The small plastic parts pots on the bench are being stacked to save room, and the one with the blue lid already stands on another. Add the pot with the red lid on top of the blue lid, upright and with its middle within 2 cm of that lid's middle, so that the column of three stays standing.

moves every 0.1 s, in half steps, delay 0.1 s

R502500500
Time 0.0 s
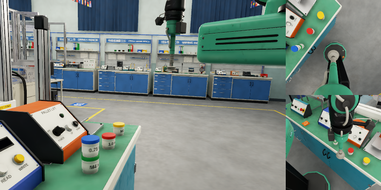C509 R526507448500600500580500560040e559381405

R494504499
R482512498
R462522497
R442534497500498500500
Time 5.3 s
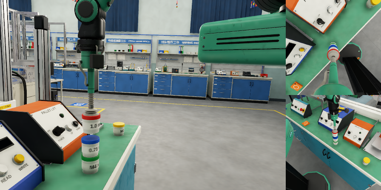C509 R465537400500600500580500560000e514409391

R498510504
R496520504
R498524504
R498522502
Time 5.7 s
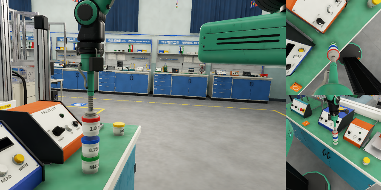C509 R464540400500600500580500560000e513410391

R500518502
R500512502
R500508502
hold
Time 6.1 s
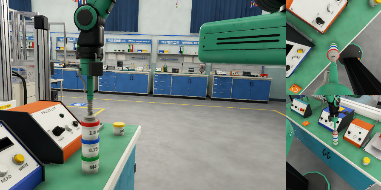C509 R464542400500600500580500560000e512412391

hold
R502506502500500500530
hold
hold
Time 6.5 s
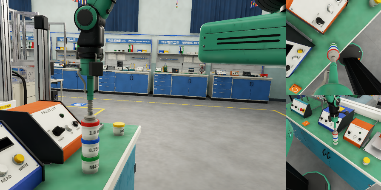C509 R464542400500600500580500560000e512412391

R502506502
R504494502
R506480503
R504462500
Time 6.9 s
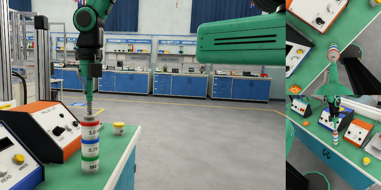C509 R463543400500600500580500560040e512412391

R502446500
R502434500
R502422500
R502422500
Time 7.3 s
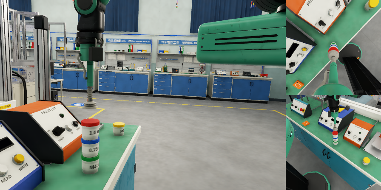C509 R464531400500600500580500560040e517406391

R502430500
R504448500
R502464500
R502478500
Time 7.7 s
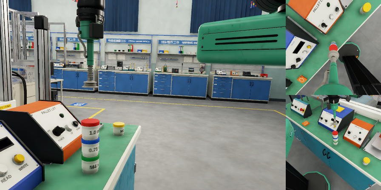C509 R464517400500600500580500560040e524397390

hold
hold
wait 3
R506498501
hold
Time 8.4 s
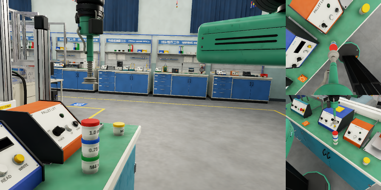C509 R464516400500600500580500560040e524397390

hold
hold
hold
hold
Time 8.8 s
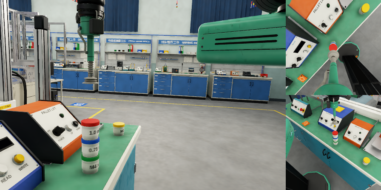C509 R464516400500600500580500560040e524396390

hold
hold
hold
hold
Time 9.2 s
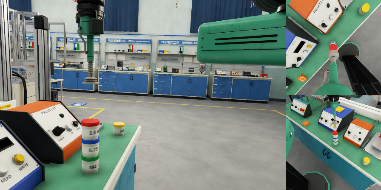C509 R464516400500600500580500560040e524396390

hold
hold
hold
hold
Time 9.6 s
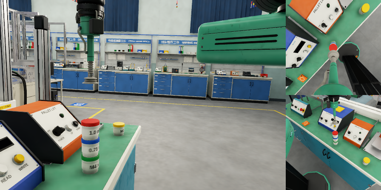C509 R464516400500600500580500560040e524396390

done
